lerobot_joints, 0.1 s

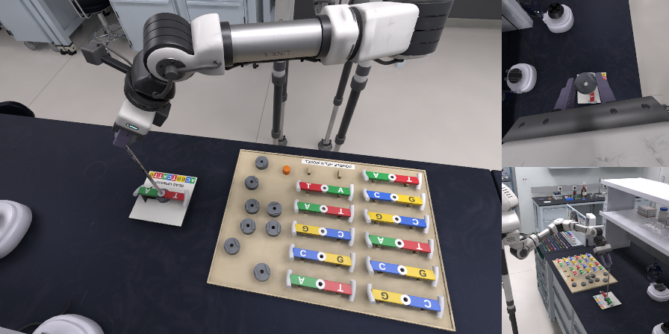R joints -20 109 86 89 61 55 15, 733 -391 295, 6 -65 -76, -99 -11 1, 37. Torso joints 676. Base. Camera 1009 -79 668, -52 -14 -84, -17 98 -6
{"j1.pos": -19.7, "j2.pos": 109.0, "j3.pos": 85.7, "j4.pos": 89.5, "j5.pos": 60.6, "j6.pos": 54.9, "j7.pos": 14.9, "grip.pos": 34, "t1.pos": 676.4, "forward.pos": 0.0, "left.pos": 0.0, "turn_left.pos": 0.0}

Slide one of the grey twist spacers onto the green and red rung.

{"j1.pos": -17.4, "j2.pos": 109.1, "j3.pos": 86.5, "j4.pos": 87.7, "j5.pos": 61.3, "j6.pos": 54.7, "j7.pos": 14.7, "grip.pos": 25, "t1.pos": 676.4, "forward.pos": 0.0, "left.pos": 0.0, "turn_left.pos": 0.0}
